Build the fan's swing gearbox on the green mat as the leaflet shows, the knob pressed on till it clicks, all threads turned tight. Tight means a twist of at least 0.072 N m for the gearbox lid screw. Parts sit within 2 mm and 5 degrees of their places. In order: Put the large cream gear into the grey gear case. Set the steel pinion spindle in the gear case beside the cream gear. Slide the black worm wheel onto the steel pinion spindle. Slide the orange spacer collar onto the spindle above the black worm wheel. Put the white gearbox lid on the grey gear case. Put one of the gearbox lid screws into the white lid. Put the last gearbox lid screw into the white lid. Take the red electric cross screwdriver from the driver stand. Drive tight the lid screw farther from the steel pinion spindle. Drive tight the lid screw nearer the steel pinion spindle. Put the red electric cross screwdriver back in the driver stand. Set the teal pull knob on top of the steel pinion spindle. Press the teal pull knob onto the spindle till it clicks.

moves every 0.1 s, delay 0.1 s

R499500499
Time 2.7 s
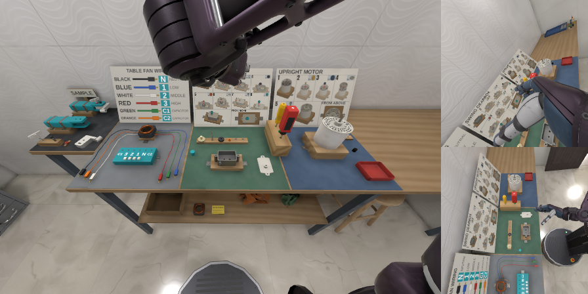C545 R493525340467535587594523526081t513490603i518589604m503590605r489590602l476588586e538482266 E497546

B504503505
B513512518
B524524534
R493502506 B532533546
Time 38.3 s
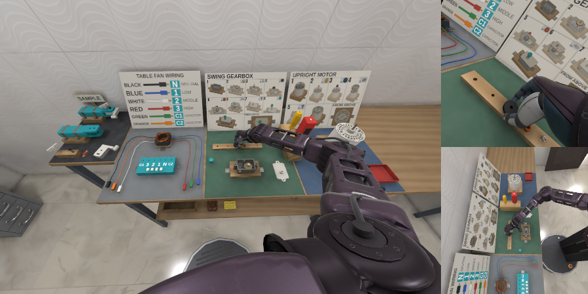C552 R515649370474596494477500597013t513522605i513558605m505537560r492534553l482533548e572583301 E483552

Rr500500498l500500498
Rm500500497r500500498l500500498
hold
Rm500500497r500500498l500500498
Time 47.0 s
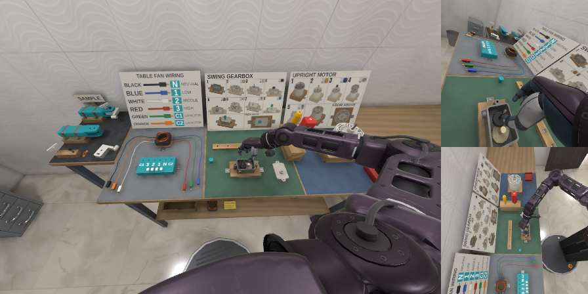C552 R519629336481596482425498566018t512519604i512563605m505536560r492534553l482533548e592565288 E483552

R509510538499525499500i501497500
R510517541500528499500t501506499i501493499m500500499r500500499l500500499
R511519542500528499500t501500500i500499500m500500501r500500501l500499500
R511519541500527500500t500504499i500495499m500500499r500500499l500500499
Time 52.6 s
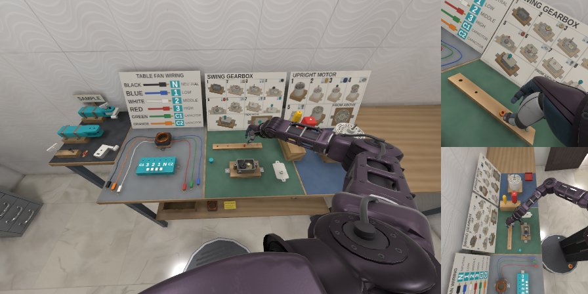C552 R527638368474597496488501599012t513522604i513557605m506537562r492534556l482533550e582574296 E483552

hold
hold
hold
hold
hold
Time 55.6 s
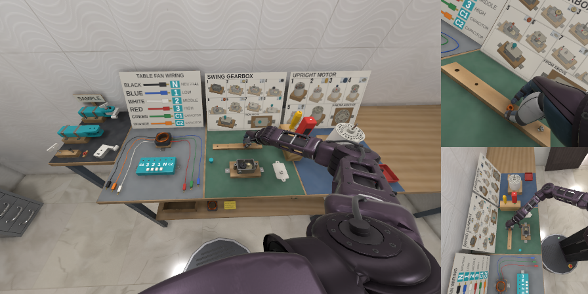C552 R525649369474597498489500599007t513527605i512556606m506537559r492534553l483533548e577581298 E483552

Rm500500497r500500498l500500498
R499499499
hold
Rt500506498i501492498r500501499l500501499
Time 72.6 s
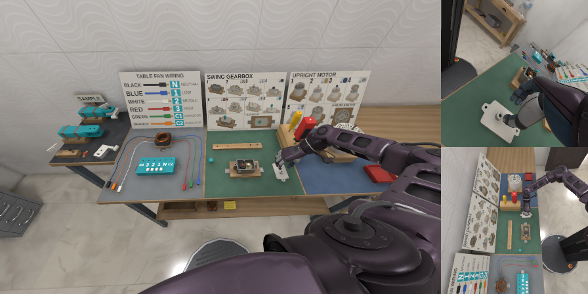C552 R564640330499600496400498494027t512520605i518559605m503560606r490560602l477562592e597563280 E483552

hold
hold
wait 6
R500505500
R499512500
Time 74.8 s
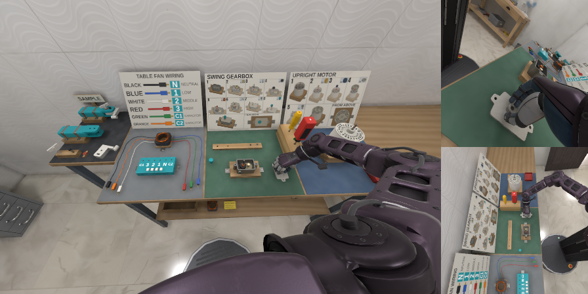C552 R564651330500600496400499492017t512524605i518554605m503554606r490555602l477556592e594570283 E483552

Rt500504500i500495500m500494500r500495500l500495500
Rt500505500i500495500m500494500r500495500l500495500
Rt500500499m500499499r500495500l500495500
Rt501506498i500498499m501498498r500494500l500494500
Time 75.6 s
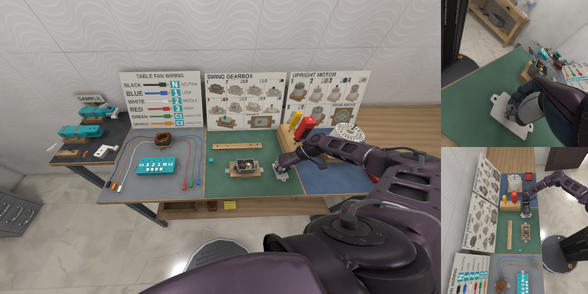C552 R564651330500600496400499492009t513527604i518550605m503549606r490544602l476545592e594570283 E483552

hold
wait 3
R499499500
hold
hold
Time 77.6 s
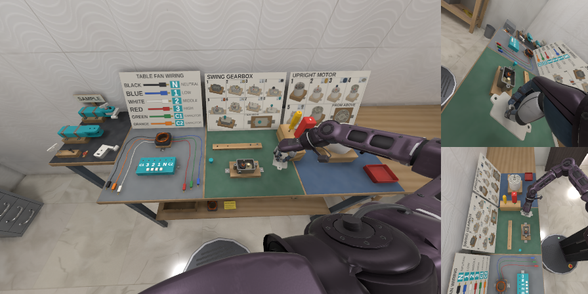C552 R554627331499600496407500537009t513528605i517549606m503549607r490543602l477544592e601553273 E483552

R473500502500524500500
R472500502500524501500i500496499m501496498
R471500502500524501500
R472500502500524500500
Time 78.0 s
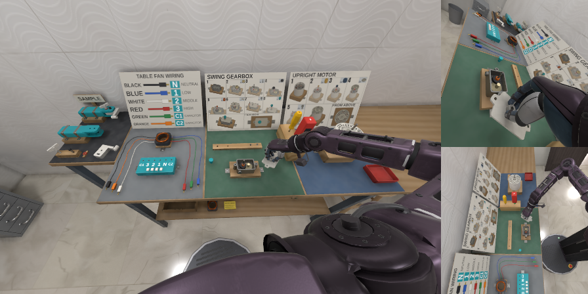C552 R544627332498600497425501566009t513527604i518549605m503549607r490542602l477544592e601554274 E483552

R473500502500524500500
R473500503501525500500e491516516
R473500503501525500500
R472499503501524500500
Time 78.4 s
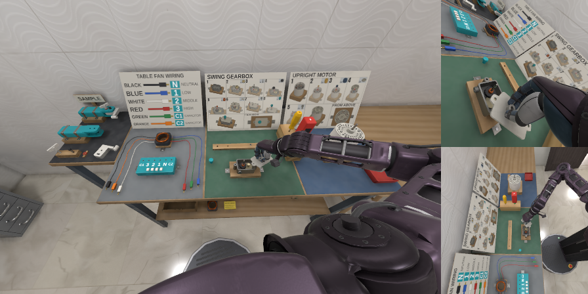C552 R533627333497600497451501587009t513528604i518549606m504549607r490542602l477544592e598560279 E483552

R473500502500524500500
R474500502500523500500
R479500502501518500500t500508498m500495497
R485500501501513500500
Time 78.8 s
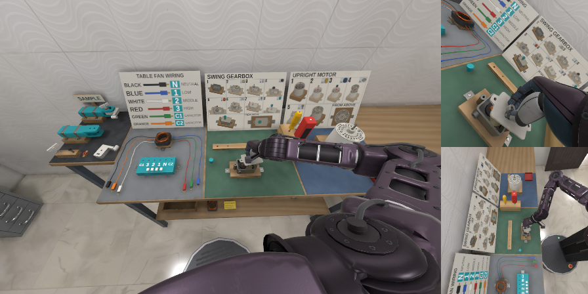C552 R522627334496600499483500598009t513528604i518549606m504549607r490542602l477544592e591570288 E483552

R492500500500507500500t500507499i499497499
Rt500506499m500496498
hold
hold
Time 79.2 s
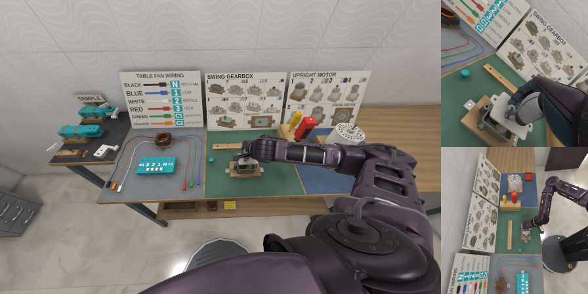C552 R518627335496600500495500600009t513527605i517549605m503549606r490542602l477544592e587575292 E483552

hold
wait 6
R499500499500501499500
R498502498499503498500
R498503498499504498500
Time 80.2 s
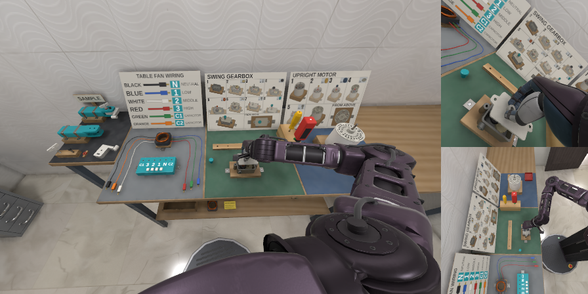C552 R518627335496600500496500600009t512527605i517549605m503549606r490542602l477544592e586575292 E483552

R498504499
R499503499500501499500
R499503499
R499502500
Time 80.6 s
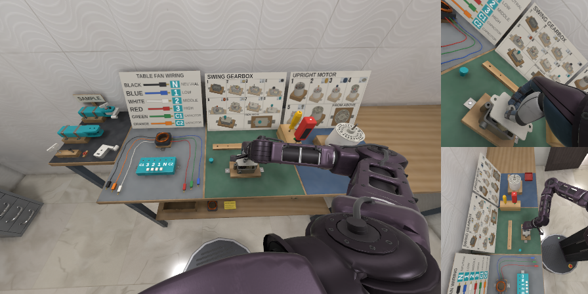C552 R518629334498600499499501600009t512527605i517549605m503549606r490542602l477544592e585577293 E483552

R499502500
R499503499
R499504499
R499504499
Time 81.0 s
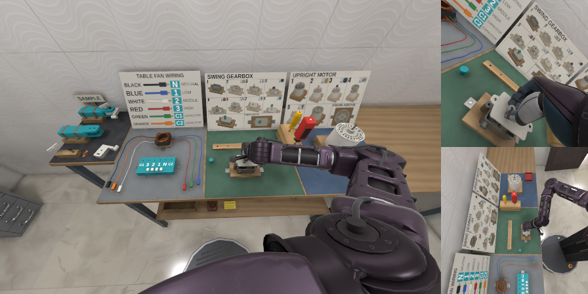C552 R518630334498600499499501600009t512527605i517549605m503549606r490542602l477544592e584577293 E483552

R500504500
R500505500
R499505499
R499505499
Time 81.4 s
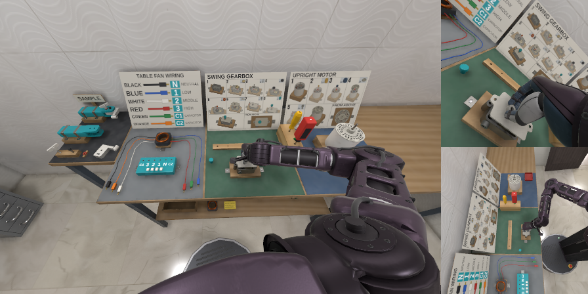C552 R518632335498600499499501600009t512527605i517549605m503549606r490542602l477544592e584578292 E483552

R499505499
R499505499
R499505499
R499506500i500498499m500497499
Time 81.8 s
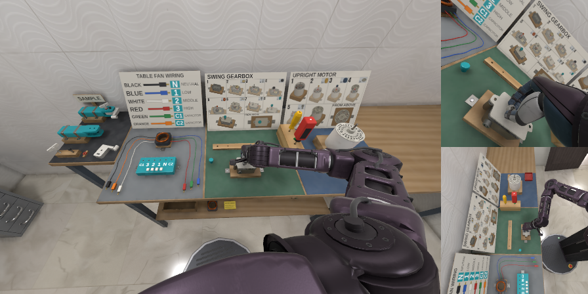C552 R518634334498600499499501600009t512527605i517549605m503549606r490542602l477544592e584579292 E483552

R499506500
R499505499
R499504499
R499503499
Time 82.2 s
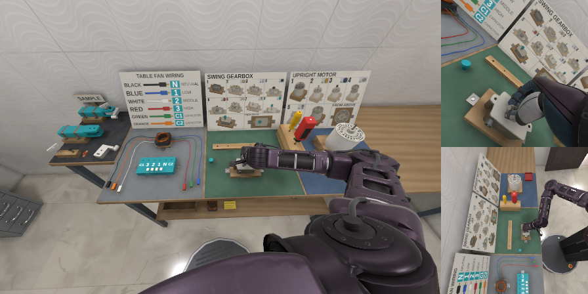C552 R518636334498600499499501600009t513527605i517549605m503549606r490542602l477544592e584580292 E483552

R499502500
Rt499507498i500497499
R499500500t499508497
Rt499509497i500496499
hold
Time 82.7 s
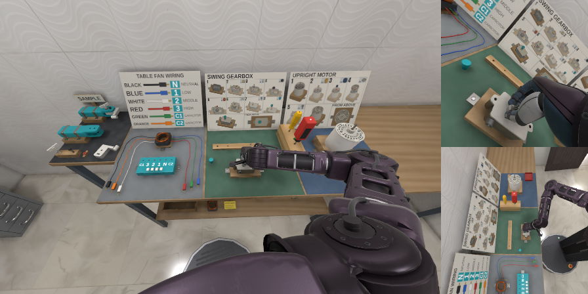C552 R518637335498600499499501600009t512527605i518549605m503549606r490542602l477544592e583580292 E483552

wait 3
R500500499t500507498i500497499
Rt500503500i500499500m500499500
Rt500499500i500501500m500501500r500501500l500501500
Rt500497500i500503500m500503500r500503500l500503500
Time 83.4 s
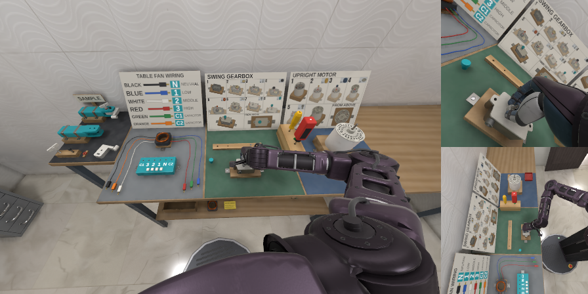C552 R518637334498600499499501600009t512527605i518549605m503549606r490542602l477544592e584580292 E483552

Rt500495500i500505500m500505500r500505500l500505500
Rt500491500i500509500m500511500r500514500l500515500
Rt500495500m501512499r500511500l500514500
Rm501510499r500509500l499510500
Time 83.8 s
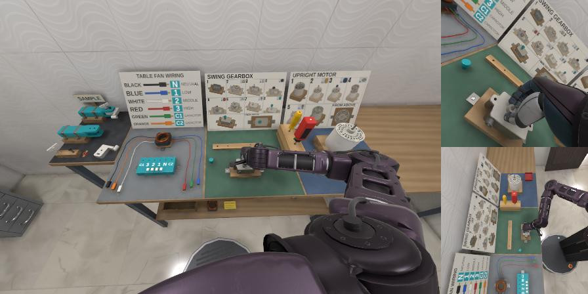C552 R518637334498600499499501600017t512523605i518553605m503552606r490546602l477548592e584580292 E483552

Rm501504500r500506500l500505500
Rm500498500l500502500
hold
R499496500m500497500
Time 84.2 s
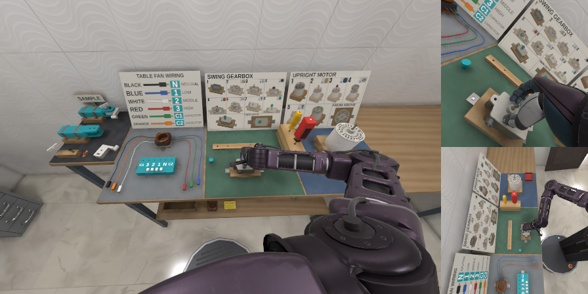C552 R518637334498600499499501600029t512519605i518559605m504562605r490559602l477561592e584580292 E483552

R499491500
R499484499
R499478499
R499479500
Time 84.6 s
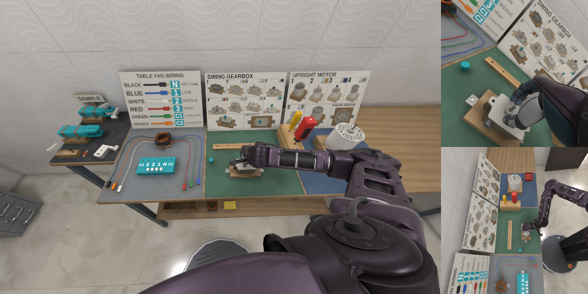C552 R518635334498600499499501600027t512519605i518559605m504559605r490560602l477561592e584579292 E483552

R499484500
R499491499
hold
hold
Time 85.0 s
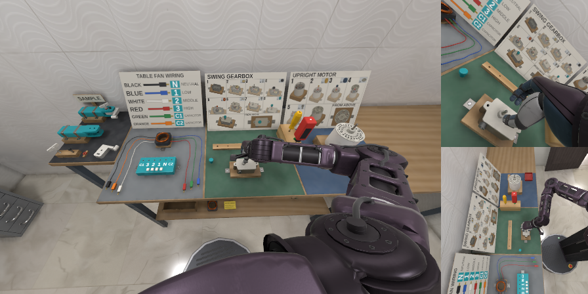C552 R518627334498600499499501600027t512519605i518559605m504559605r490560602l477561592e585577293 E483552

hold
Ri500501500
Rt500495501i499507502m500494497r500497499
Rt500485501i497517501m500485485r500486491l502491498
Rt501476500i496524499m501478469r501474474l504478487
Rt501476498i496522497m502484464r502478460l506472469
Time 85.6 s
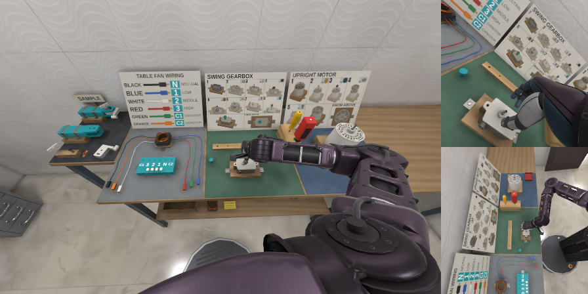C552 R518627334498600499499501600037t512510606i516571607m503548595r490550596l478556591e585577293 E483552

Rm501493474r501489468l503482462
Rt500492498m500498490r500499480l501494473
Rm500500496r500501493
Rl500501497
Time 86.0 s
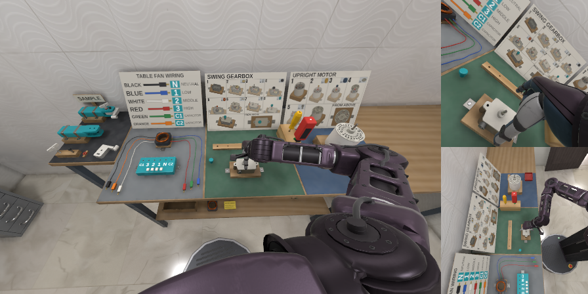C552 R518627334498600499499501600059t513490603i513589604m505536564r491533558l482532552e585577293 E483552

R500500501500499499500t500509501i500492501r500500498
R503502505501496498500t500512501i500489501r500500499
R507505512502492496500t500514501i500485501
R512508521503486493500t500512500i500487500
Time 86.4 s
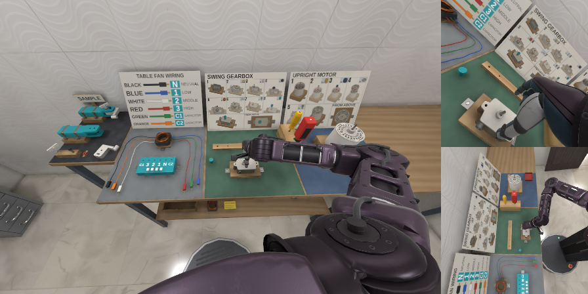C552 R519628336500600500495500600046t513499605i513579605m505536563r491534556l482533550e585576293 E483552

R516510529504481490500t500512500i500487500
R519512533505478489500t500512500i500488500
R521514534506477488500t500511500i500488500
R521514534506477488500t500509500i500490500
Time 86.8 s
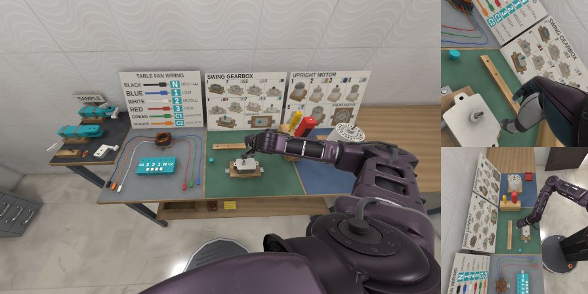C552 R527632348513599507468498595024t513513605i513563605m505536563r491534556l482533550e587574292 E483552

R521513534506477488500t500509500i500495500
R520512533506478489500t500503500i500497500
R517511528505481491500t500504500
R512508519503486493500t500506498i500492498m500500499r500500499l500500499
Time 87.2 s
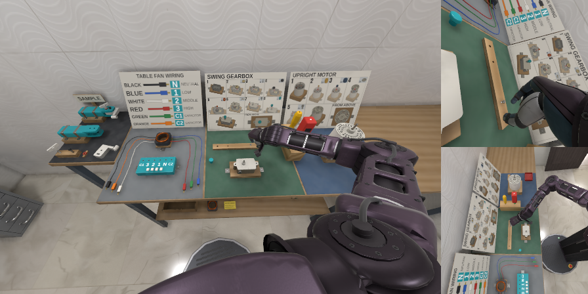C552 R535637361524595519442498582012t513522605i513556605m505536562r491534556l482533550e586573293 E483552

R507504511502492496500t500502500i500499500m500501500r501500500l501500500
Rt501508498i501492498m500500499r500500499l501500499
R500500501501499499500t500498501i500503501m500500501r500500501l501500500
hold
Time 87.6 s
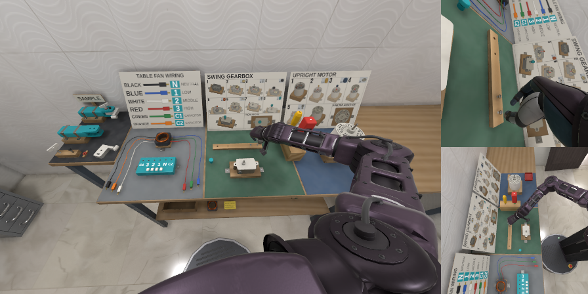C552 R539640367527593525432500573003t513528604i514550604m505536562r492534555l482533550e585572294 E483552

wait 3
Rr500500499
hold
hold
R501504501
R502509502
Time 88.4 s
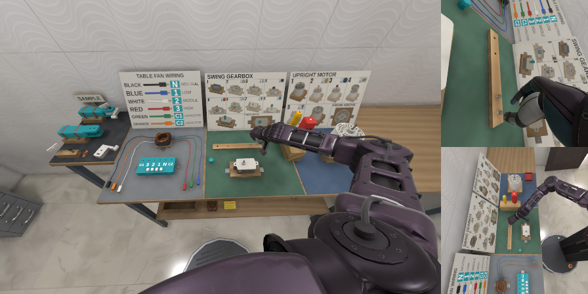C552 R539640367528593526431500573009t513524605i513554605m505536563r492533555l483533550e585573294 E483552

R503515504
R504518505
R503517504
R502512502
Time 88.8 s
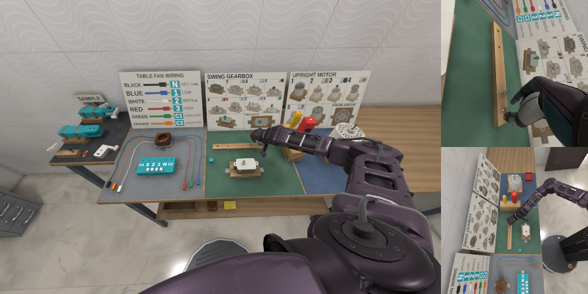C552 R540645369528593526432500573009t513524605i513554605m505536563r492533555l483533550e583575295 E483552

R501505500
hold
hold
R499500499t500506500i500495500
hold
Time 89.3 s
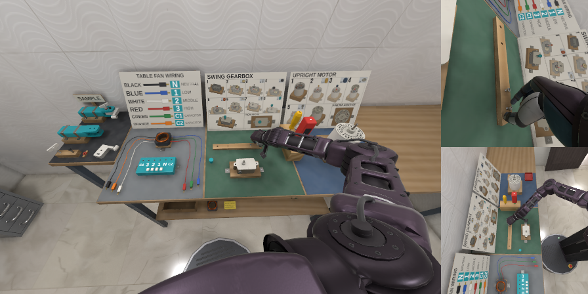C552 R541649370528593526431500573009t513524605i513554605m505536563r492533555l483533550e582577295 E483552

Rt500506500i500494500
Rt500506500i501494500
Rt500506500i501494500
Rt500503499i500496499m500500499
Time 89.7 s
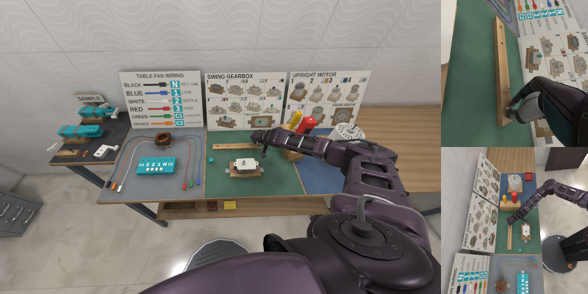C552 R541649370528593526432500573001t513530605i513549606m505536563r492533555l483533550e582577295 E483552

Rt501504498i501495498m500500498r500500499l500500499
Rr500500498l500500498
Ri501496498m500500498
Rm500500498r500501498
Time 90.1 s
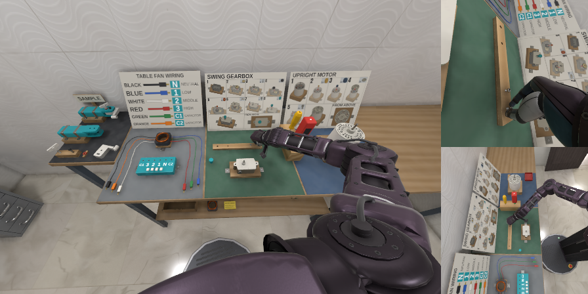C552 R541649370528593526432500573000t513530605i514548606m505536561r492533554l482533549e582577295 E483552

hold
hold
R499493500e502493501
R499486499
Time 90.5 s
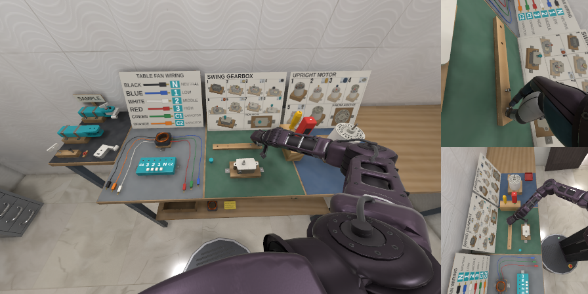C552 R541649370528593526432500573000t513530605i514548605m505537559r492534553l482533548e582577295 E483552

R499474498
R498466495
R496464487500496500500
R493471476500491500500
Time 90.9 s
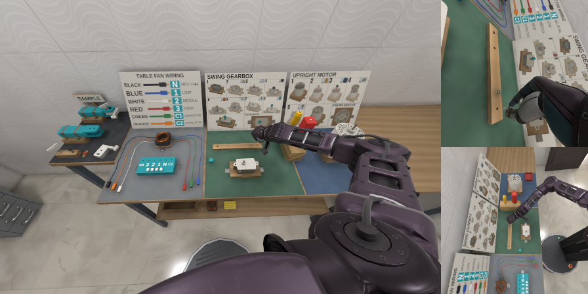C552 R541640369528592526432500573000t513530605i514548605m505537559r492534553l482533548e585572295 E483552

R491483466500487500500
R490493459499485501500
R488500456499484501500
R488503455499484500500
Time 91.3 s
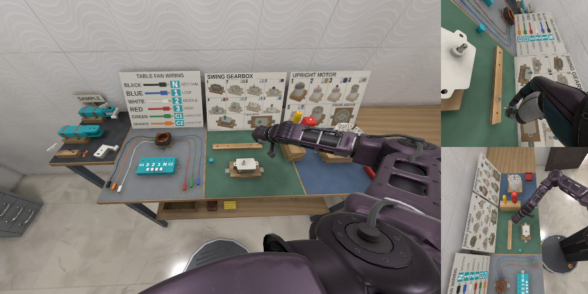C552 R538632357523593530421500561000t513530605i514548605m505537559r492534553l482533548e592565288 E483552

R488503457500484500500
R489503460500485500500
R491502469499489500500
R494501480499493500500
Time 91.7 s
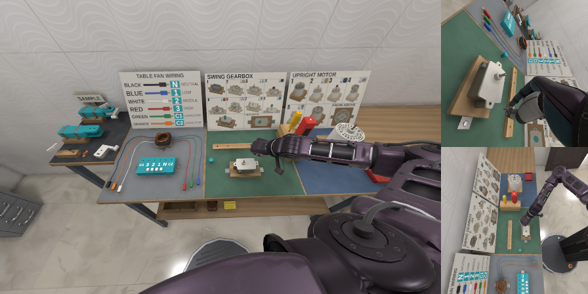C552 R533632340516592535409500542000t513530605i514548605m505537559r492534553l482533548e596562282 E483552

R496501490499496500500
hold
hold
hold
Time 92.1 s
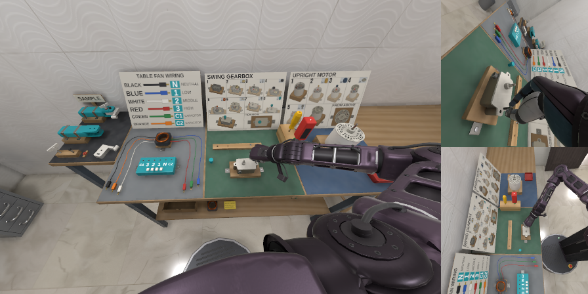C552 R531633334513593535406500535000t513530605i514548605m505537559r492534553l482533548e597561281 E483552

hold
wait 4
R501501499503500501500
R502502499505500502500
R503502498506500502500
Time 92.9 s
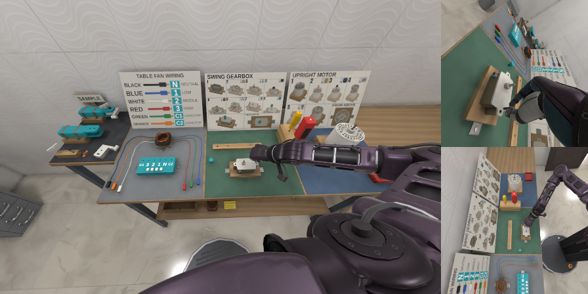C552 R532633334513592536407499536000t513530605i514548605m505537559r492534553l482533548e598561280 E483552

R502503498505500501500
R501503498
R500503499501500500500
R500503500
